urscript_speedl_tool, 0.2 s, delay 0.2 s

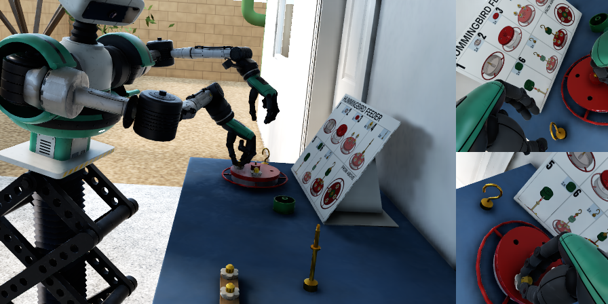R 62 402 1323, 0 100 -1, 99 1 16, 6, tips 15 33 124, 24 54 125, 6 55 125, -10 43 56, -22 42 51. L 128 299 1473, 1 100 0, -81 1 58, 34, tips 15 -22 125, 23 -71 126, 6 -72 126, -10 -40 66, -21 -39 60. Base. Camera 463, 2 27 96, 100 -7 0

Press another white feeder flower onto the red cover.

speedl(in_tool([-0.003, 0.001, 0.013, 0.00, 0.00, 0.00]), a=5) # right
rq_move(255) # right
set_thumb([0.002, 0.008, -0.003]) # right
set_index([-0.003, -0.006, -0.004]) # right
set_middle([0.001, -0.005, -0.004]) # right
set_ring([0.000, 0.000, 0.000]) # right
set_little([0.000, 0.000, 0.000]) # right
speedl(in_tool([0.000, 0.000, 0.000, 0.00, 0.00, 0.00]), a=5) # left
rq_move(165) # left
set_thumb([0.000, 0.000, 0.000]) # left
set_index([0.000, 0.000, 0.000]) # left
set_middle([0.000, 0.000, 0.000]) # left
set_ring([0.000, 0.000, 0.000]) # left
set_little([0.000, 0.000, 0.000]) # left
set_base([0.000, 0.000, 0.00])
